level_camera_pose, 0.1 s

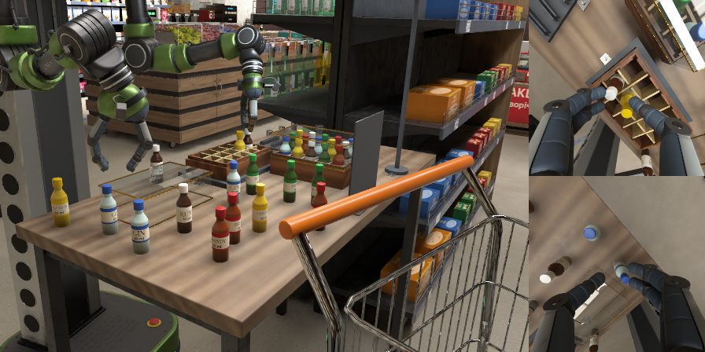R -274 279 877, -15 99 -5, -94 -15 -30, 32, tips 0 -25 146, 12 24 147, -12 24 147. L -37 309 1394, -7 98 16, 21 17 -96, 32, tips 0 26 146, 12 -23 146, -12 -24 147. Base. Camera 1283, 1 32 95, 100 -3 0
R432570469485599495406485470032t500500500i500500500m500500500 L491577598493598516521517404032t500500500i500500500m500500500 B500500500

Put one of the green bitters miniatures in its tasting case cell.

R432570469485599495406484470032i500501500m500501500 L496573586493598516526517405032t500500499m500499500
